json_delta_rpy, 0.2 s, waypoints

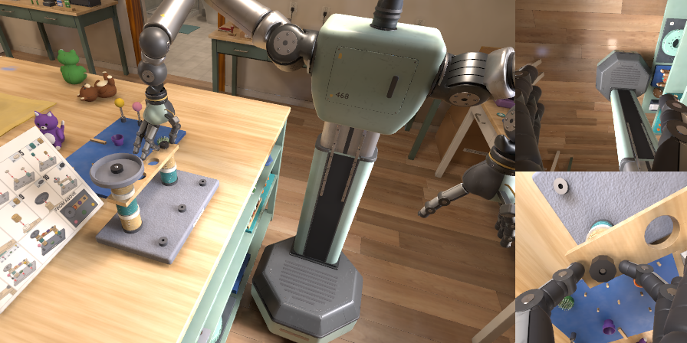R 271 -554 1029, -1 2 -100, 93 -38 -1, 37, tips 0 -28 145, 23 92 138, 0 27 146, -23 87 140. L 415 250 1150, 0 0 -100, 0 -100 0, 126, tips 0 76 145, 23 -74 147, 0 -74 147, -23 -74 147. Base. Camera 980 -34 1611, -75 -22 -63, -33 94 7

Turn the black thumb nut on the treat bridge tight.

{"right": {"position": {"x": -0.4, "y": -0.7, "z": 0.2}, "rotation": {"roll": 0.2, "pitch": -0.4, "yaw": 26.0}, "thumb": {"thumb_x": 0.0, "thumb_y": -2.0, "thumb_z": -0.1}, "index": {"index_x": 0.0, "index_y": 8.4, "index_z": -6.4}, "middle": {"middle_x": 0.0, "middle_y": -0.1, "middle_z": 0.4}, "ring": {"ring_x": 0.0, "ring_y": 12.0, "ring_z": -8.9}}, "left": {"position": {"x": 0.3, "y": 0.1, "z": -0.1}, "rotation": {"roll": 0.0, "pitch": -0.1, "yaw": 0.0}}, "base": {"forward": -0.1, "left": 0.0, "turn_left": 0.0}}
